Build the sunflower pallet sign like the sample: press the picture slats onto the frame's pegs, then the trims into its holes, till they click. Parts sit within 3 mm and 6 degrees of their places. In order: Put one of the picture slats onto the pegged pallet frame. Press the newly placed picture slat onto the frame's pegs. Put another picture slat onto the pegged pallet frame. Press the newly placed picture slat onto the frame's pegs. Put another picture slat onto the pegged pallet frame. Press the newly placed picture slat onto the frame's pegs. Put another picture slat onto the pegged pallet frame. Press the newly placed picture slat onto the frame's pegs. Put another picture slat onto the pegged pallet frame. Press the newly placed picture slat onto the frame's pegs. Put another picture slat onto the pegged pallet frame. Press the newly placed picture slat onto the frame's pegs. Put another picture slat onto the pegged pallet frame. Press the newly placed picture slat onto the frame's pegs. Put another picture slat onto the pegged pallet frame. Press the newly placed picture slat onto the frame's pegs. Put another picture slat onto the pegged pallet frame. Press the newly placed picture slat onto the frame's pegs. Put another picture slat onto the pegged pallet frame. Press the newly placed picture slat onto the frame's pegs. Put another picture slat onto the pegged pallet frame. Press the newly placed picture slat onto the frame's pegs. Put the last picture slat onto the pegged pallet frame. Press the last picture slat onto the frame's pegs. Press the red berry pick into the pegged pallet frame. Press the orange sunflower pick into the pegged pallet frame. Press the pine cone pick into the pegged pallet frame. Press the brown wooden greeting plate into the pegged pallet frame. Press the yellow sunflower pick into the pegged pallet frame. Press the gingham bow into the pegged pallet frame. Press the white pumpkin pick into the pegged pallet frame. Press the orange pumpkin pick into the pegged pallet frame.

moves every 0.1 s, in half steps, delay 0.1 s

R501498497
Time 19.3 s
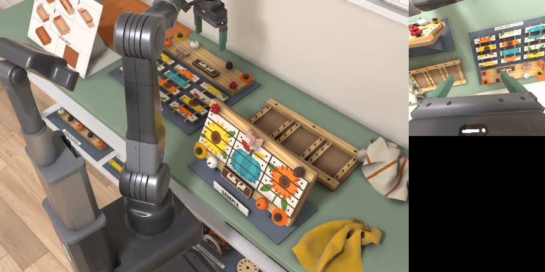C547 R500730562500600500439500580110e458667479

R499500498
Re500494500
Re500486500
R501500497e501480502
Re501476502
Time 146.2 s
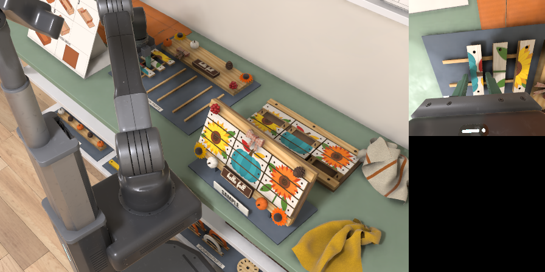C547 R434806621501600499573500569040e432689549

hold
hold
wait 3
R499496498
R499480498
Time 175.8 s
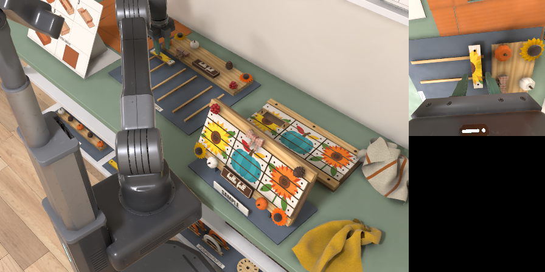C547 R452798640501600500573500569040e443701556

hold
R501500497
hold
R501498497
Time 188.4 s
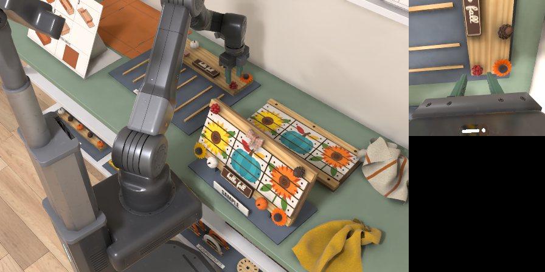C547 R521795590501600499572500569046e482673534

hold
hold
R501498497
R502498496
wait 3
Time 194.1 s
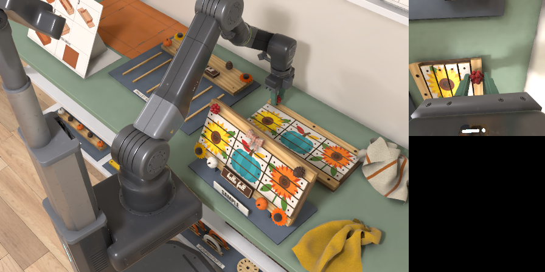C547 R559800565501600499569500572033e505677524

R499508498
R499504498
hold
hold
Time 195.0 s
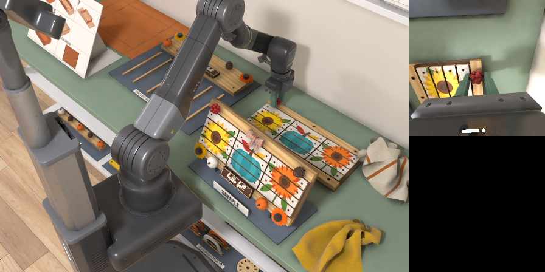C547 R559803565501600499569500572033e506679525

R499520498
R499522498
R499516498
R499508498
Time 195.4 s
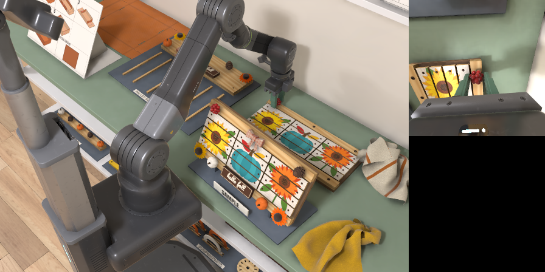C547 R559803564501600499569500572033e506679525

R499500498
R499494498
hold
hold
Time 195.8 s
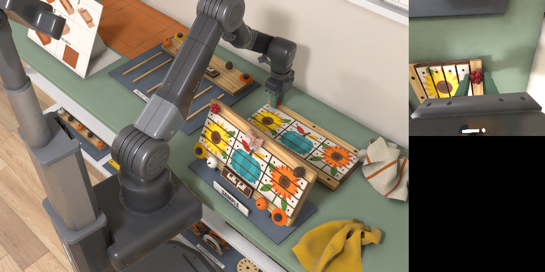C547 R559803565501600499569500572033e506679525

hold
R499496498
R499498498500500500510
R499500498
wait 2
R499494498
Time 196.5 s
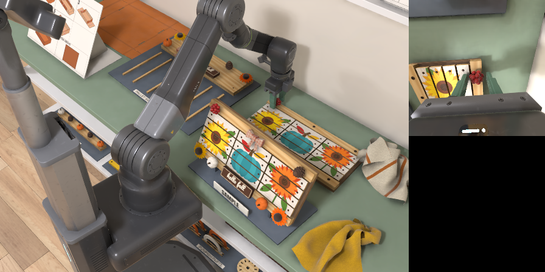C547 R559803565501600499569500572043e506679525

R499472498
R497450499
R492448506
R487454516500500500495
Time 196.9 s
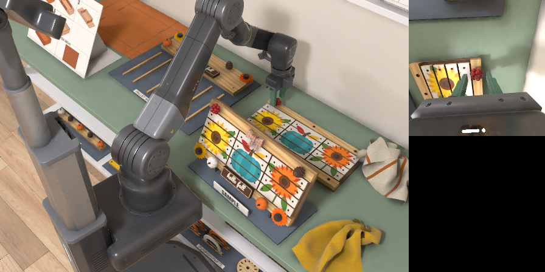C547 R559796565501600499569500572043e504674523

R478464535500502500500
R467470551
R453482570500502500500
R444490584
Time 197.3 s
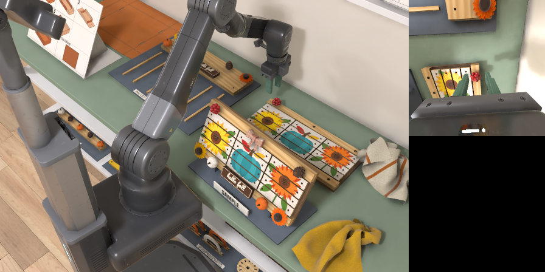C547 R553789574501600499570500571038e498673526

R440500589502504499500
R442504585
R448510574501504502500
R459516561
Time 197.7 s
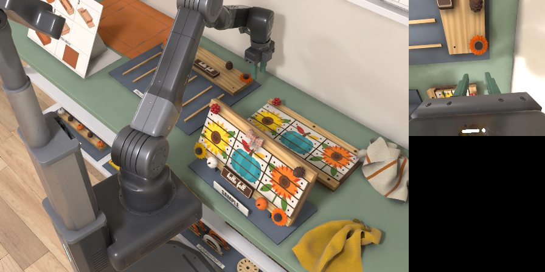C547 R540789593501600499572500570038e491679535

R472524541
R480526528
R490522514
R495518503
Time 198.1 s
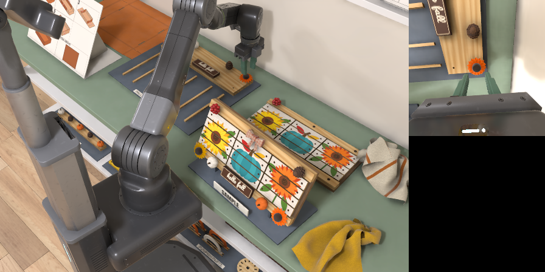C547 R535795602501600499572500569038e489684540

R499510498
R499504498
hold
hold
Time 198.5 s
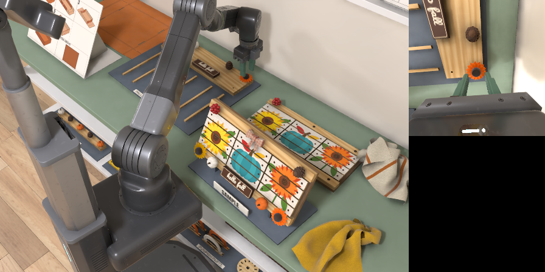C547 R534797602500600500572500569038e489685541

hold
R496510498
R494522499
R496522501
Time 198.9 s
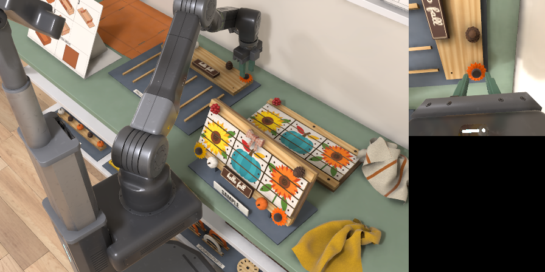C547 R534799602500600500572500569038e489687541

R499512498
R501504497
hold
hold
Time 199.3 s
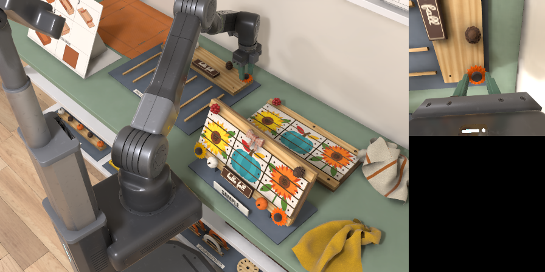C547 R534801602500600500572500569038e489688542

R499498498500500500462
hold
hold
hold
hold
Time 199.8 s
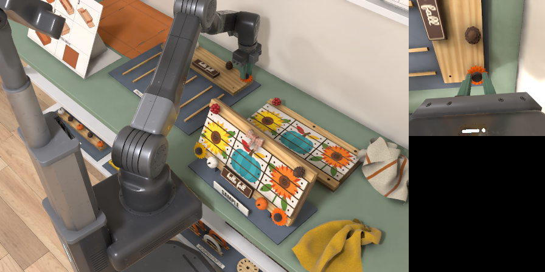C547 R533802603500600499572500569023e489688542

hold
R501494497
R501484497
R501472497
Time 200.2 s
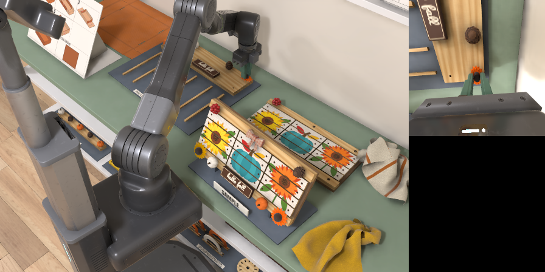C547 R534800603500600499572500569014e489687542

R498458497
R498450497
R499448498
R501456497
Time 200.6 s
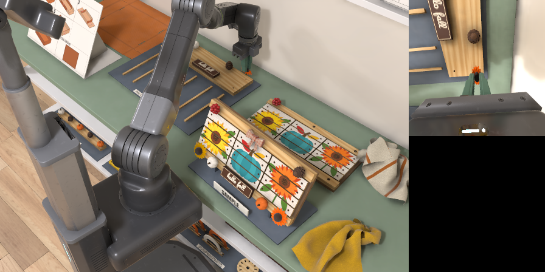C547 R533791602501600500572500569011e488682539

R501472497
hold
hold
hold
R505484482
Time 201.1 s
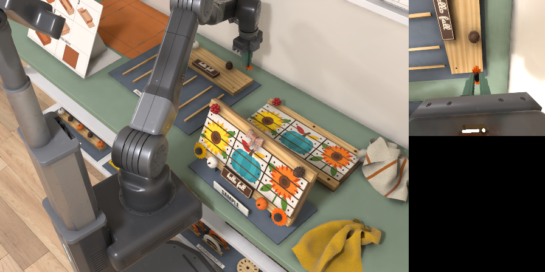C547 R534787602500600499572500569011e487681538

R514470464
R526466439
R536476418
R543486403
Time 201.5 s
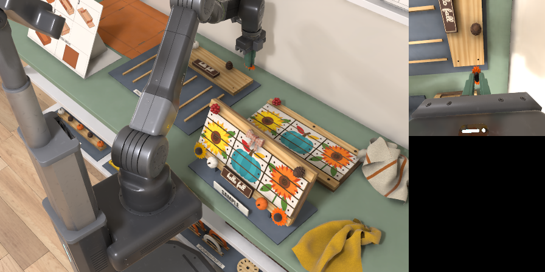C547 R538782593501600500572500569011e489673530

R544492398
R545496395
R545498395499498498500
R545500395
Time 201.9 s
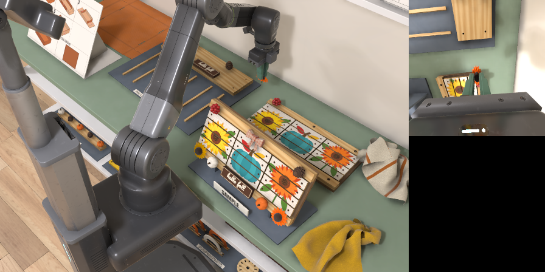C547 R548781571500600500572500569011e495665519

R545498395
R546498396500500500500
R544498398
R544498398
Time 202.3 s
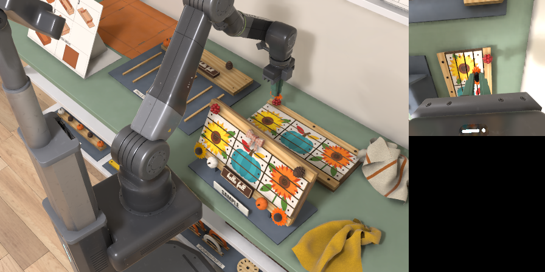C547 R558781549501600500572499570011e501661508

R543498396
R545500395
R544498398499498498500
R544498398
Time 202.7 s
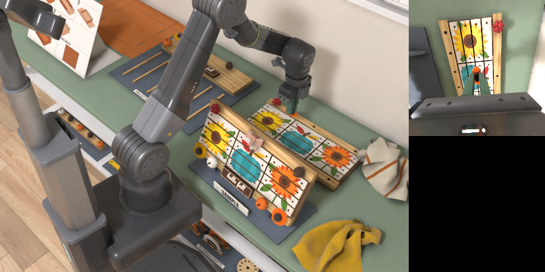C547 R568781527501600500571499570011e507659498

R544498398
R544500398
R544500398498498501500
R544504398
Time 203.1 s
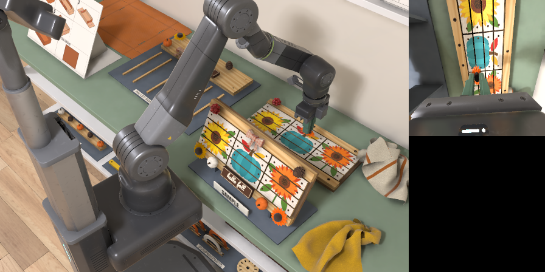C547 R578781505501600500571499571011e513659487

R542506401
R533512417
R527516436
R519522453
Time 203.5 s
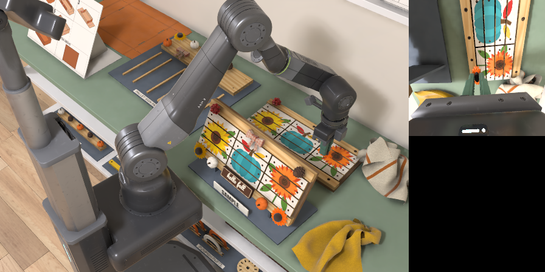C547 R587784485500600500570500571011e520662479

R514526467
R507534478
R502536489
R499528496
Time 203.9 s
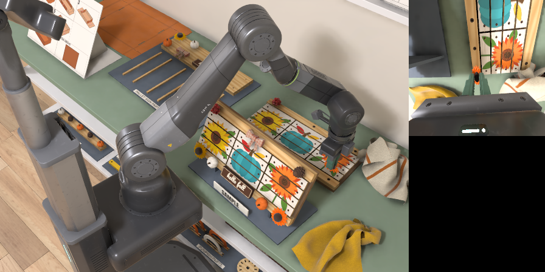C547 R590790478500600499570500571011e525666477

R497520499
R497512499
R498506501
hold
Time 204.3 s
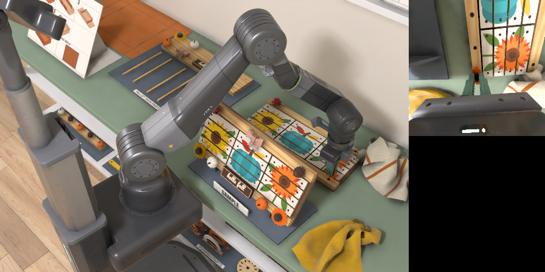C547 R590795478500600499570500571011e527668478

hold
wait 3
R495498503
hold
hold
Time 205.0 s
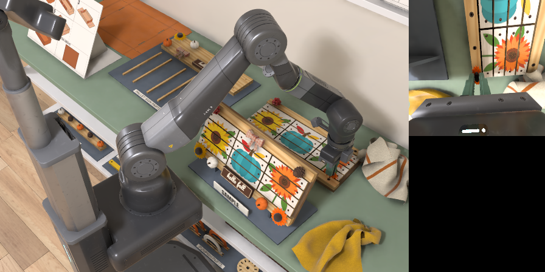C547 R590795479500600499570500571011e527668478

hold
R499506498
R499512498
R497512499
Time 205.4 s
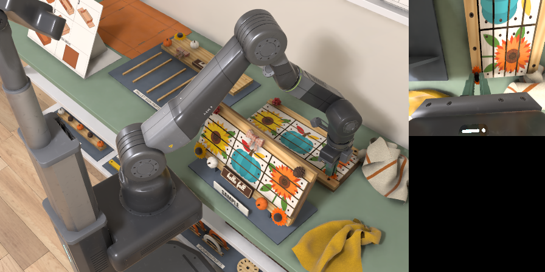C547 R590796478500600499570500571011e528669478

R497508499
R497508499
R498508501
R498506501
